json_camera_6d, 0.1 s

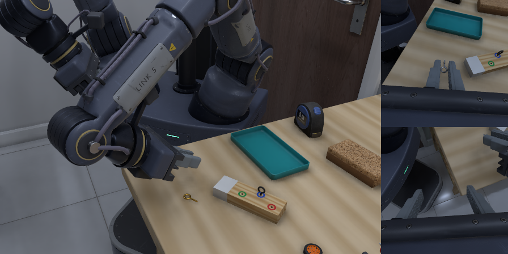R -153 -46 702, 56 67 49, 13 52 -85, 77. L -1 58 643, 68 21 71, 59 42 -69, 13. Camera 432, 0 -85 -52
{"right": {"position": [-0.153, -0.046, 0.702], "rotation": [0.818, -0.538, -0.203, 0.131, 0.517, -0.846], "gripper": 0.077}, "left": {"position": [-0.001, 0.058, 0.643], "rotation": [0.438, -0.885, -0.159, 0.593, 0.418, -0.689], "gripper": 0.013}}

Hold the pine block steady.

{"right": {"position": [-0.106, -0.021, 0.683], "rotation": [0.761, -0.540, -0.359, -0.035, 0.518, -0.855], "gripper": 0.073}, "left": {"position": [0.017, 0.039, 0.619], "rotation": [0.570, -0.820, -0.050, 0.557, 0.431, -0.710], "gripper": 0.000}}
